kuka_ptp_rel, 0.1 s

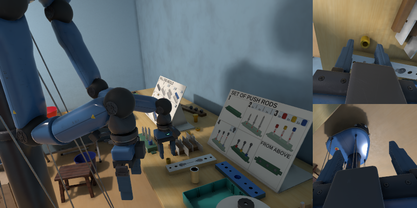R joints 25 -9 122 0 -113 -13, 341 -340 197, 0 0 -100, -22 -98 0, 94. L joints -26 14 68 0 -82 130, 473 28 48, 0 0 -100, 97 26 0, 44. Torso joints 829. Base. Camera 402 -856 573, 5 95 -31, 99 -8 -10

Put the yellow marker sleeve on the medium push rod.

L: PTP_REL {A1 0.02, A2 0.55, A3 -1.76, A4 0.00, A5 1.22, A6 0.47}
L: GRIP(41.4)
